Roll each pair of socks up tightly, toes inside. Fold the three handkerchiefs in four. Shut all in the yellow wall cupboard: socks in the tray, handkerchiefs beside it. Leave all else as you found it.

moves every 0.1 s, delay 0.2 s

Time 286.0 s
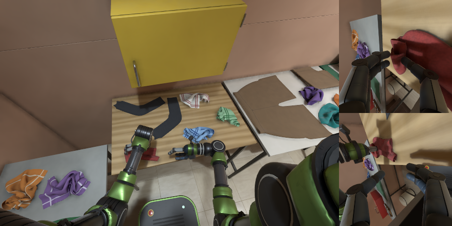C554 R506701322423564501564577499046t500468646i512531647m488531647e550655239 L440711329431571487570570512024t500521645i512480646m488480646e446655250 E491554

L498500498504499478500t500502500i500498500m500498500
L498500498504499479500t500502500
L498500499504499480500
L498500499504500480500
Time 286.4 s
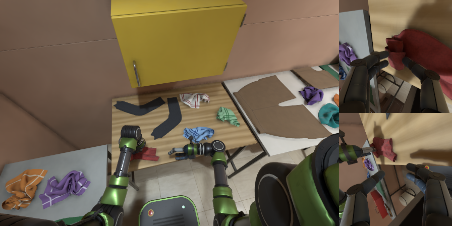C554 R506701322423564501564577499046t500468646i512531647m488531647e550655239 L440712329453587490586548516029t500523646i512478646m488478646e444656246 E491554

L498500499505500480500
L498501499505500480500
L499501499504500480500
L501500499503500482500
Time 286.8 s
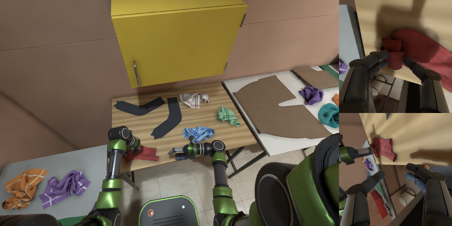C554 R506701322423564501564577499046t500468646i512531647m488531647e550655239 L440712329474596494595527519031t500525646i512476646m488476646e442656243 E491554

L504499500503500484500
L507498500503500486500
L508498501503500486500
L508498501503500487500
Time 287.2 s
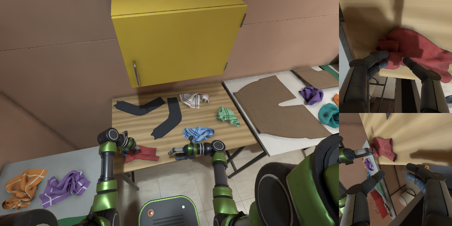C554 R506701322423564501564577499046t500468646i512531647m488531647e550655239 L440712329495600499598505519032t500525646i512476646m488476646e442656242 E491554

L508498501503500487500
L509498501503500486500
L509497501503500485500
L509497501503500484500
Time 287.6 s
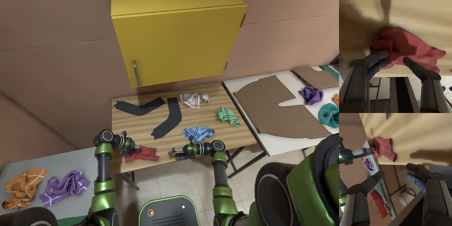C554 R506701322423564501564577499046t500468646i512531647m488531647e550655239 L443712330510599502598489519032t500525646i512476646m488476646e441656241 E491554

L509497501503500484500
L509497501503500484500
L509497501503500484500
L509497501503500486500
